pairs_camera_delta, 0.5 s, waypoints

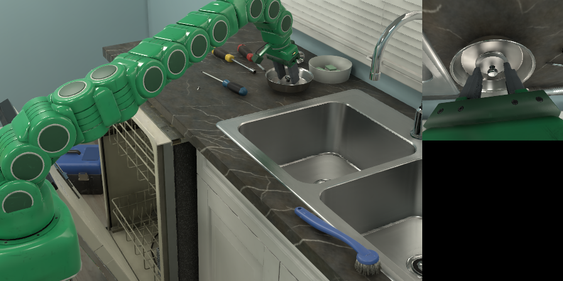R 241 -201 1936, 28 69 67, -68 -36 65, 45. Camera 974, 0 -87 -48

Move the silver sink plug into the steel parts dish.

position x=-7 y=-18 z=-17 rotation rx=-0.4 ry=-0.3 rz=+0.1 grip=+1
